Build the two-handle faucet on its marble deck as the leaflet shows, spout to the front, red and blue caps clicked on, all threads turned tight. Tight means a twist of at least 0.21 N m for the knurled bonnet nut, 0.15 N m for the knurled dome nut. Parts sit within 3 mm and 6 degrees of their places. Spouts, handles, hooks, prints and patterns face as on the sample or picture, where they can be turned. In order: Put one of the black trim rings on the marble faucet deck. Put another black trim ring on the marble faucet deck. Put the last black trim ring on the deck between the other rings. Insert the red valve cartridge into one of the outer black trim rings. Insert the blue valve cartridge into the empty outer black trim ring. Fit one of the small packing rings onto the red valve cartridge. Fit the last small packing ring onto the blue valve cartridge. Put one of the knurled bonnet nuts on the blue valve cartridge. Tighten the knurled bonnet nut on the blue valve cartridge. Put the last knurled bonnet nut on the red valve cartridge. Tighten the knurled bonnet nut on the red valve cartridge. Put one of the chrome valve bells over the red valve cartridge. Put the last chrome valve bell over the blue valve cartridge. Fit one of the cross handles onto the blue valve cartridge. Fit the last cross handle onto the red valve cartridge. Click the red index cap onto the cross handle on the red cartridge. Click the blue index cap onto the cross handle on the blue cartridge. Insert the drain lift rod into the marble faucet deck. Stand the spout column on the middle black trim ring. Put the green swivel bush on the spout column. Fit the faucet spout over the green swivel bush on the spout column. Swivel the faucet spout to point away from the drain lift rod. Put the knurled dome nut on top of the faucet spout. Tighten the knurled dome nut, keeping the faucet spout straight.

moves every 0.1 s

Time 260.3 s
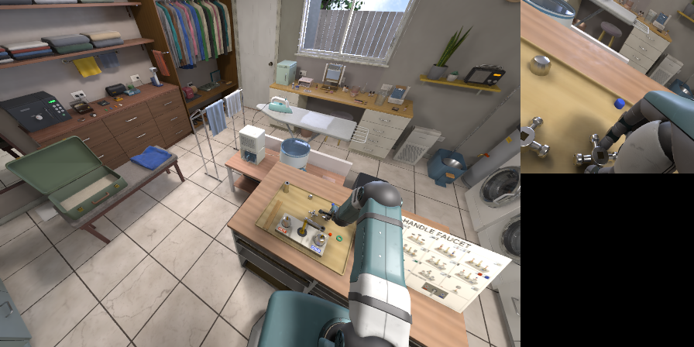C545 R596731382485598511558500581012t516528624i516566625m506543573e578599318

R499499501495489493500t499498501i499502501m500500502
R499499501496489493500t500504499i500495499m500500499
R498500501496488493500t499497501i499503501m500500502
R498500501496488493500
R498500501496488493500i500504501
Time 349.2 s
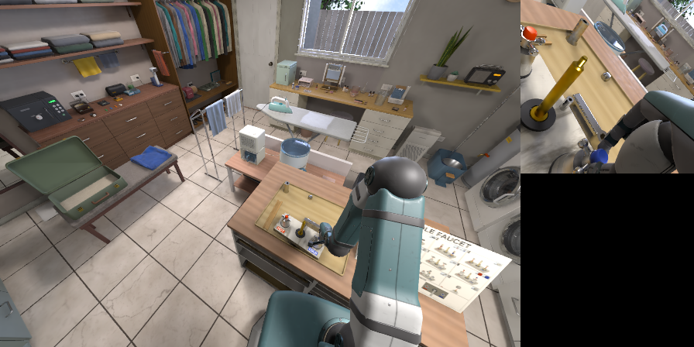C545 R570707340502600503524497597006t514532624i516562625m506544563e565567307

R503486501t501485500i500515499m500497504
R512480508500504501500t501489501i500511500m500499507
R524477517501509503500t500495500i500505500m500500506
R535482524501512504500m500501506
R541490528501514504500t500501500i500499500m500501505
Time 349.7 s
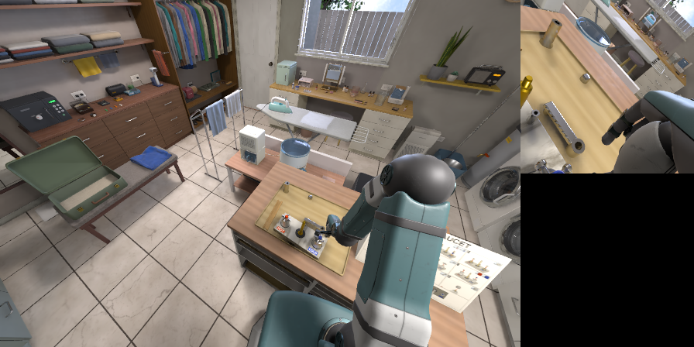C545 R579697346499600504535497593024t515520624i516574625m506543571e567559300

R544495530502514505500
R544498529502514504500m500500502
R544500528502513504500
R544501528503512504500
R544502529503512504500
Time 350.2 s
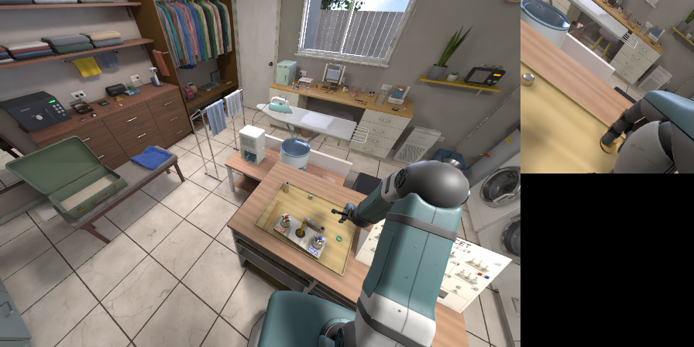C545 R602696363491599508558498581023t515520624i516574625m506543574e577565300

R544503529503512504500
R544505528503511504500
R543506527503510504500
R541507527502508503500
R537508524501506502500
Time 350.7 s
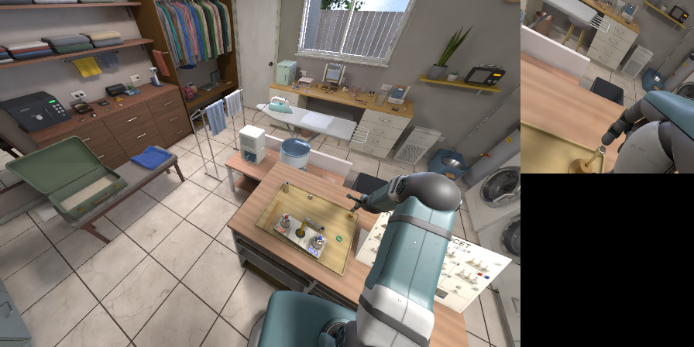C545 R625699379486598514573501568023t515520624i516574625m506543574e586577305

R524510516501503500500
R512511507501501499500
R504507501
hold
hold
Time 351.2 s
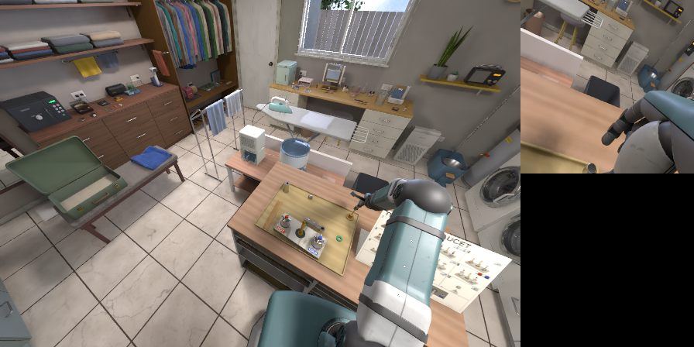C545 R632703384486598516575500566023t515520624i516574625m506543574e590584307

R500500500
Rt500504500i500496500
R500503500499499499500
R500506499499498499500t500504500i500496500
R499509499498496498500t500504500i500496500
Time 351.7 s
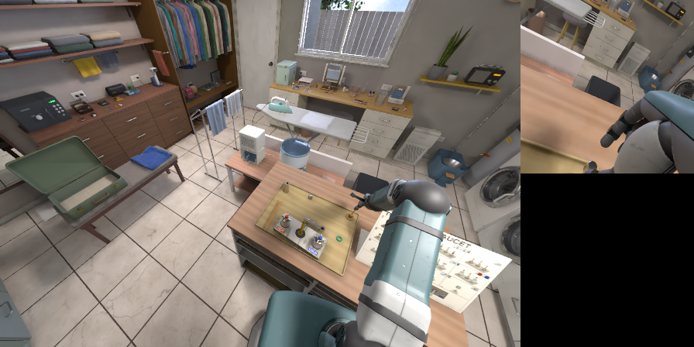C545 R632705383487598514574500568018t515524624i516570625m506543574e590585307

R499510499497495498500i500496500
R499510499497495498500t500504500i500496500
R499509500498496498500t500504500i500496500
R500507500499496498500t500504500i500496500
R500505500499497498500t500504500i500496500
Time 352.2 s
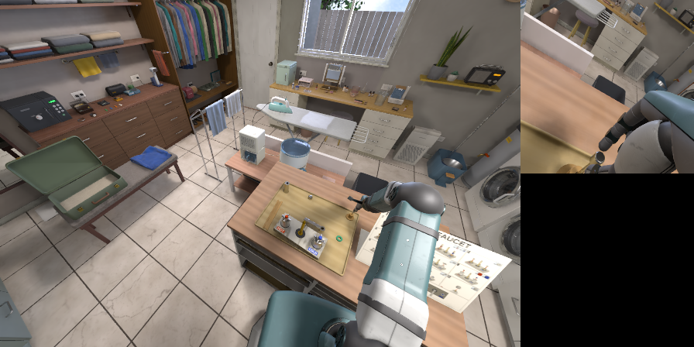C545 R632709383490599509568500574009t516530624i516564625m506543574e590588308

R500503500t500504500i500496500
Ri500495500
Rt499504500i500495500
Rt499504500i500495500
Rt499502500
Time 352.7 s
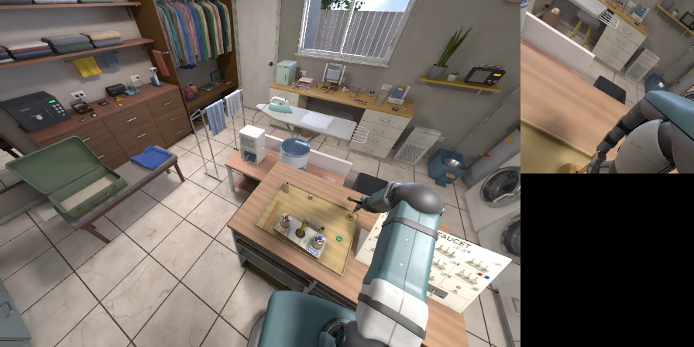C545 R631710383491599509567500574002t515534625i516559626m506543574e590589309

R500499500t500503499i500496499
R500493500t501507497i501493497m500500497
R500486500t502510496i502490496
R500480500m500500497
R498477499t501510497m500500497
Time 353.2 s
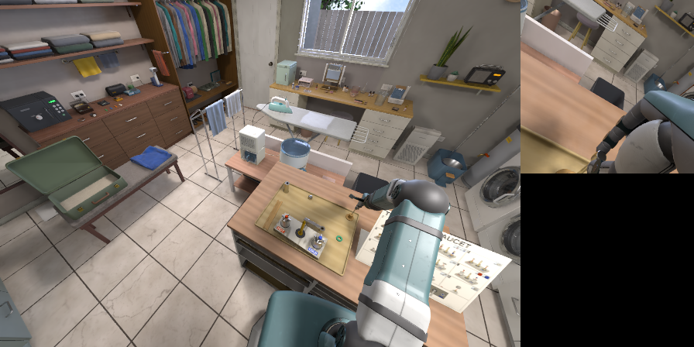C545 R631703383491599509567500574001t516534624i516557625m506544571e589585307

R488478497500498500500i501490497m500500497
R476481495499497500500m500500497
R462486492499495500500
R452491489500494500500m500500497
R448494488500493500500
